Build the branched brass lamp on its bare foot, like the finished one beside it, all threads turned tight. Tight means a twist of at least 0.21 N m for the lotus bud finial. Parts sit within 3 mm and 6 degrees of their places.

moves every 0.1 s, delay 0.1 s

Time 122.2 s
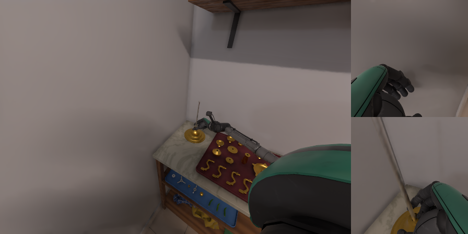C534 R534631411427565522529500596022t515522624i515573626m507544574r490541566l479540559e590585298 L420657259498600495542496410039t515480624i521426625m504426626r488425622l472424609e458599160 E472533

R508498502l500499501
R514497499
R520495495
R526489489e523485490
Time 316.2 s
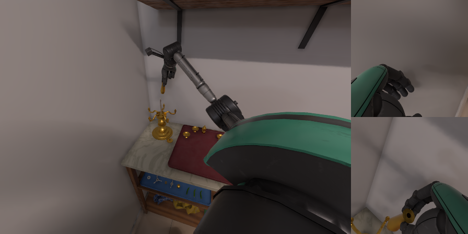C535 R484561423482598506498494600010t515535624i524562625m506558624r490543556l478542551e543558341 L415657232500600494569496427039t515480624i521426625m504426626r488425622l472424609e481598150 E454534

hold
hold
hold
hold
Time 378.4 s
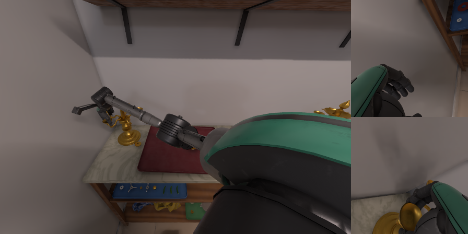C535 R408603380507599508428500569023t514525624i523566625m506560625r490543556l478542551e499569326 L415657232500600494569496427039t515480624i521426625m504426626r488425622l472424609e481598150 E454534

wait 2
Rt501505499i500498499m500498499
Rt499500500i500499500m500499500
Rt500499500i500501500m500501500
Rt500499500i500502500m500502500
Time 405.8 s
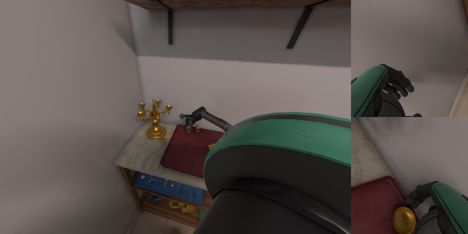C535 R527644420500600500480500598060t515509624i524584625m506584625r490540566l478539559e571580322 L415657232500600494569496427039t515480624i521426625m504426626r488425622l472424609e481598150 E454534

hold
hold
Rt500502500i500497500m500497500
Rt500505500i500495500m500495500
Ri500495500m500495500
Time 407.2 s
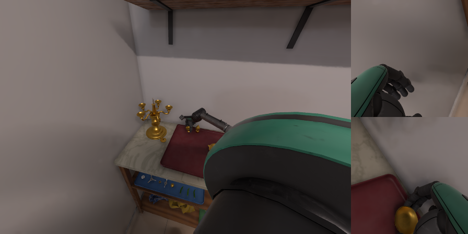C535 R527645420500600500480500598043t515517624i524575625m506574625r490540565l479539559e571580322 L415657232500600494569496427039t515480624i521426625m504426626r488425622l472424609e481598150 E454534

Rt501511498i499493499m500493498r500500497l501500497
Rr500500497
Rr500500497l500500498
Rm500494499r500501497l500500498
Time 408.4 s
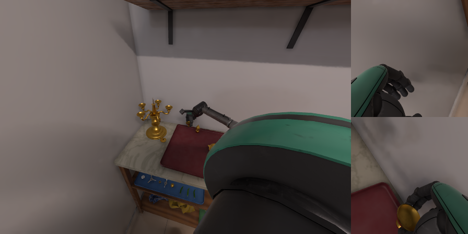C535 R527635419500600500480500598030t516525623i523571625m506568624r490542557l478541552e575575322 L415657232500600494569496427039t515480624i521426625m504426626r488425622l472424609e481598150 E454534

R475473482t500507499i500493499e505489503
R467478476500498499500m500498500
R465477473500497500500
R465474473
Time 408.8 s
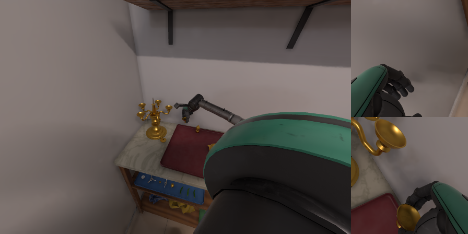C535 R517620413502600501478500598027t515525623i524569625m506566624r489543556l478542551e578571323 L415658232500600494569496427039t515480624i521426625m504426626r488425622l472424609e481598150 E454534

R466471476499498501500t502508499i499492499m500497500
R464471479499498501500
R462472485499498501500
R460472492499498501500
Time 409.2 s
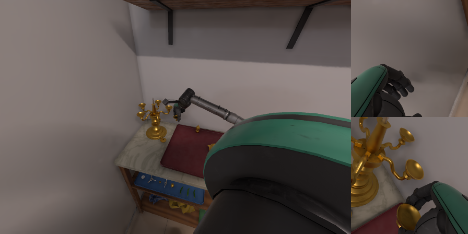C535 R503609402501600501475500597026t515526623i524569625m506564624r489543556l478542551e575571325 L415658232500600494569496427039t515480624i521426625m504426626r488425622l472424609e481599150 E454534

R459474498
R461477501500498500500
R469482502
R478486502
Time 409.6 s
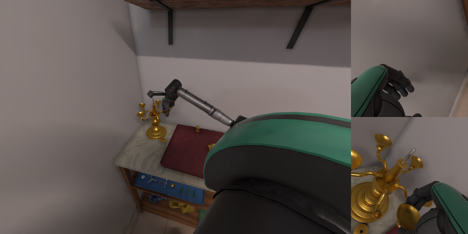C535 R486598400500600500473500596026t515526624i524569625m506564624r489543556l478542551e561573331 L415658232500600494569496427039t515480624i521426625m504426626r488425622l472424609e481599150 E454534

R488492501
Rt501508499i499491498
hold
hold
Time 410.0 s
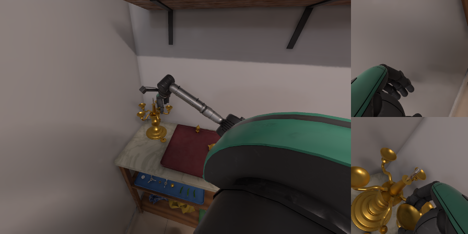C535 R479594400501600500472500596026t515526624i524569625m506564624r489543556l478542551e554574333 L415658232500600494569496427039t515480624i521426625m504426626r488425622l472424609e481598150 E454534

hold
hold
hold
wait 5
R498505491501500498500
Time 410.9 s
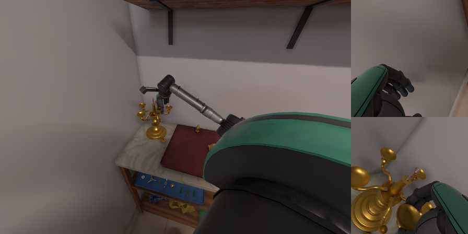C535 R480594400500600500472500596026t515526624i524569625m506564624r489543556l478542551e555574333 L415658232500600494569496427039t515480624i521426625m504426626r488425622l472424609e481598150 E454534

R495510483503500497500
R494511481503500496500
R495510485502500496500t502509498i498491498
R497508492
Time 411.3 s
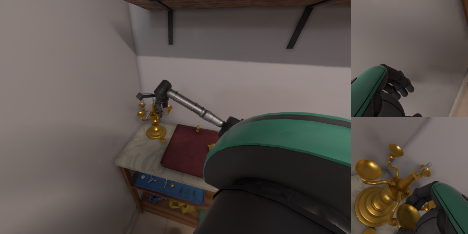C535 R478598395505600504472498596026t515526624i524569625m506564624r489543556l478542551e556575332 L415658232500600494569496427039t515480624i521426625m504426626r488425622l472424609e481599150 E454534

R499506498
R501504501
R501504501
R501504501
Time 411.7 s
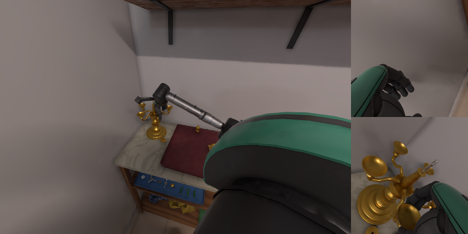C535 R478601393506600504472498596025t516526624i523569625m506564624r489543556l478542551e556576331 L415658232500600494569496427039t515480624i521426625m504426626r488425622l472424609e481599150 E454534

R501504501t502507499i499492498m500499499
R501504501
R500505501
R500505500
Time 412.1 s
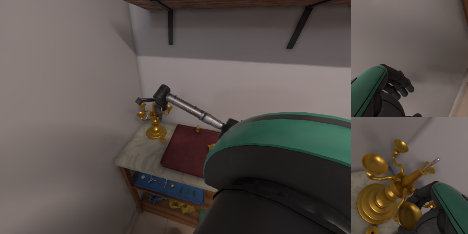C535 R478602394506600504472498596022t516527624i523566625m506563623r489543556l478542551e556577331 L415658232500600494569496427039t515480624i521426625m504426626r488425622l472424609e481599150 E454534

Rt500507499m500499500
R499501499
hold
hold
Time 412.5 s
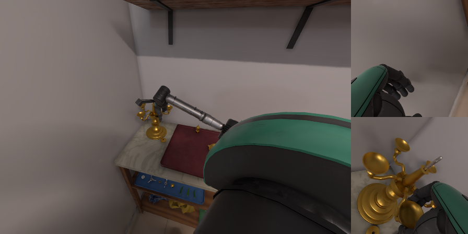C535 R478604394506600504472498596020t516529624i523566624m506562623r489543556l478542551e556577331 L415658232500600494569496427039t515480624i521426625m504426626r488425622l472424609e481598150 E454534

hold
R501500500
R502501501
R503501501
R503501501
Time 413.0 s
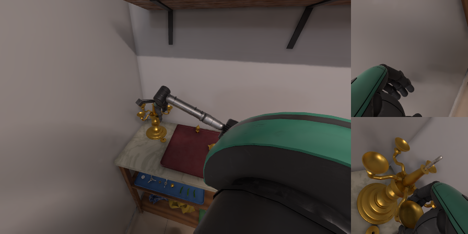C535 R478604394506600504472498596020t516529624i523566624m506562623r489543556l478542551e556577331 L415658232500600494569496427039t515480624i521426625m504426626r488425622l472424609e481598150 E454534

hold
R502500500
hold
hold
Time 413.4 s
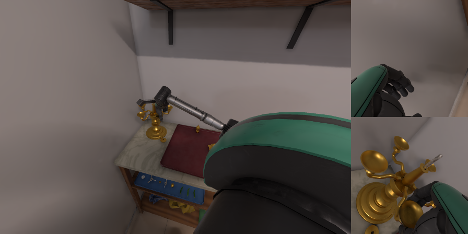C535 R479604394506600504472498596020t516529624i523566625m506562623r489543556l478542551e557577331 L415658232500600494569496427039t515480624i521426625m504426626r488425622l472424609e481598150 E454534

hold
Rt500504499i500495499
Rt500501500i500498500
Rt500499500i500501500m500501500
Rt500499500m500502500
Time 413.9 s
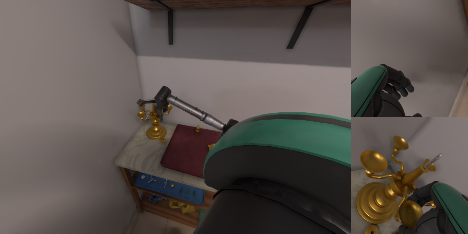C535 R479604394506600504472498596021t516529624i524567625m506562623r489543556l478542551e557577331 L415658232500600494569496427039t515480624i521426625m504426626r488425622l472424609e481598150 E454534

Rt500498500i499501500m500503500
Rt500498500i500502500m500503500
Rt500494500i500506500m500508501r500499501l500499501
Rt500486500i500514500m500514501l500500503
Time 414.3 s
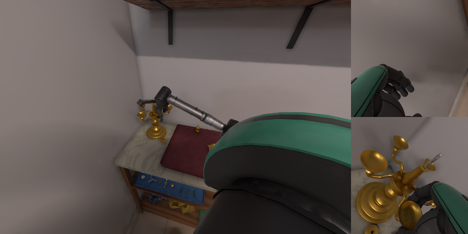C535 R479604394506600504472498596027t515526624i523570625m506565623r489543556l478542551e557577331 L415658232500600494569496427039t515480624i521426625m504426626r488425622l472424609e481598150 E454534

Rt500483500i500516500m500516501r500498506l500499504
Rt500489500i500509500m500512501r500499504l502497504
Ri500502500r500498506l501498505
Rr500499505
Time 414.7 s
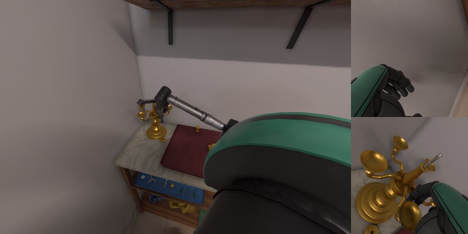C535 R479604394506600504472498596059t515510624i523585625m506583625r490541561l478539556e557577331 L415658232500600494569496427039t515480624i521426625m504426626r488425622l472424609e481599150 E454534

hold
Rl501500501
R500498500r500500501l501500501
R500490500
R500479500
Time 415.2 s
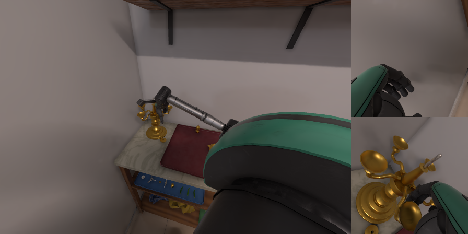C535 R479604394506600504472498596060t515509624i523584625m506584625r490540565l479539559e557577331 L415658232500600494569496427039t515480624i521426625m504426626r488425622l472424609e481598150 E454534

R500471500
R500467500
R500470500
R500476500
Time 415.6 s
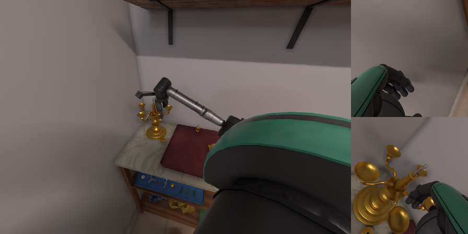C535 R479593394506600504472498596060t515509624i523584625m506584625r490540566l479539559e555574333 L415658232500600494569496427039t515480624i521426625m504426626r488425622l472424609e481599150 E454534

R500487500
hold
hold
hold
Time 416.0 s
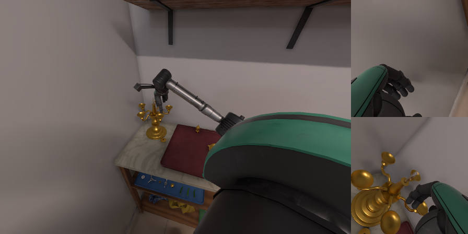C535 R479587394506600504472498596060t515509624i523584625m506584625r490540566l479539559e554572334 L415658232500600494569496427039t515480624i521426625m504426626r488425622l472424609e481598150 E454534

hold
Rt504502501i501503500m500501500
Rt530519499i501517498m500512502r500499505l500500501
Rt551542487i502537490m499536498r499509535l500499513
Rt547563468i502545480m499549490r494551554l492521540
Rt516569456i501533481m498546482r493595529l483563537
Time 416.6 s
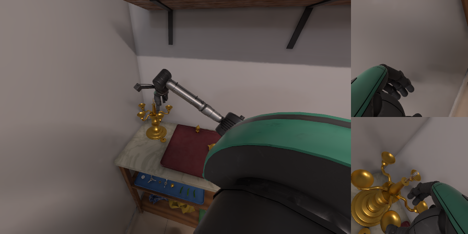C535 R479587394506600504472498596060t548528623i525604622m506601627r490538578l479538564e554572334 L415658232500600494569496427039t515480624i521426625m504426626r488425622l472424609e481599150 E454534

Rt490553463i501517487m498527484r495587498l478580508
Rt485529480i500508492m499511491r498547482l488558485
Rt494508494i499501500m500502498r500512491l498518489
Rt498493507i493479516m499479513r500493504l501503497
